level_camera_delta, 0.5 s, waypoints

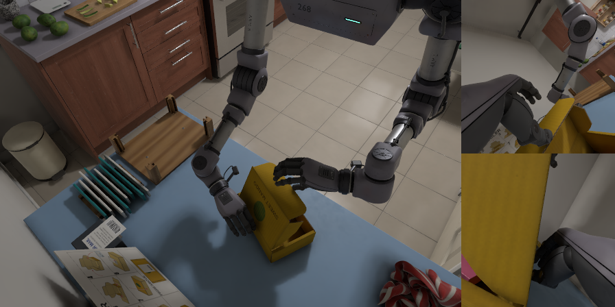R 5 899 435, 42 77 -48, 33 -62 -71, 12, tips 15 33 125, 22 60 125, 5 60 126, -12 61 121, -31 62 110. L 115 721 487, -70 70 15, 66 71 -25, 62, tips 15 -9 124, 24 -86 125, 5 -86 125, -14 -86 122, -36 -86 109. Base. Camera 963, -5 78 63, 100 6 0

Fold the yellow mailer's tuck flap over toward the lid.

R500500500500500500501t500500500i500500500m500501499r500501501l500500500 L517546508501500492499t500501500i500501500m500501500r500500500l500500500
